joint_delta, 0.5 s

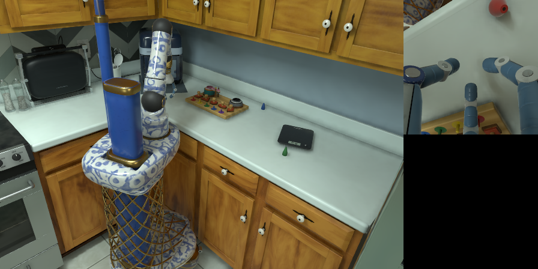R joints -9 22 14 112 -8 47 17, 450 148 76, 0 -1 -100, 98 20 0, 35, tips 0 -25 147, 22 13 146, -22 13 146. Torso joints 579. Base. Camera -1049 -700 795, 81 32 -50, 40 -92 4

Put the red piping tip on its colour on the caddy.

R409531525465476507559501i500500500m500500500 B500500500
